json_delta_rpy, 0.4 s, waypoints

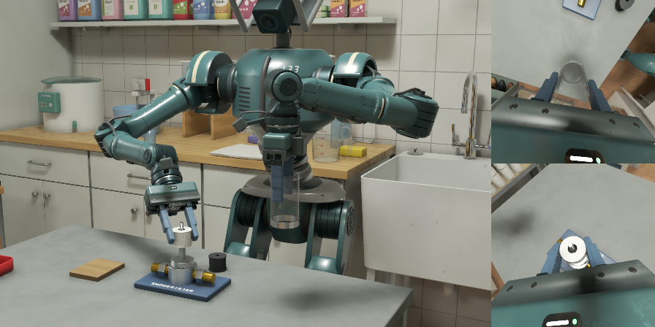R 539 -5 115, 47 57 -67, 77 -63 1, 41. L 507 210 227, -1 1 -100, -99 -12 0, 56. Base. Camera 1613 688 528, -87 -44 -20, -45 89 0

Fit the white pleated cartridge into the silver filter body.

{"right": {"position": {"x": 0.0, "y": 0.0, "z": -3.0}, "grip": 0.34}, "left": {"position": {"x": 0.0, "y": -0.1, "z": 0.3}, "grip": 0.42}, "base": {"forward": -0.1, "left": -0.2, "turn_left": 0.0}}
